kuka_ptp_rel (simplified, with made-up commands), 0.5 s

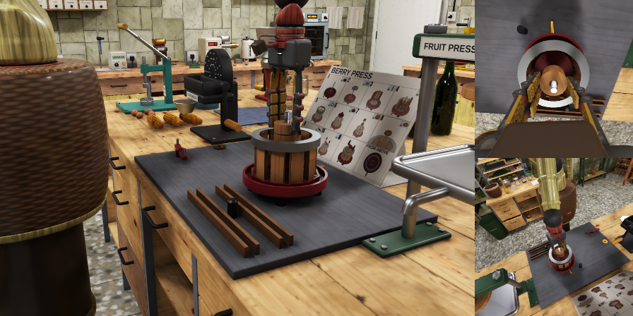R joints 32 28 32 87 -1 34 -32, 526 -317 1013, -1 0 -100, 0 -100 0, 51. Torso joints 404. Base. Camera -98 -1048 1234, 53 79 -31, 83 -56 0

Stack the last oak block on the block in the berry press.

PTP_REL {A1 0.01, A2 0.24, A3 0.00, A4 -0.17, A5 0.01, A6 0.06, A7 -0.02}
GRIP(64.4)
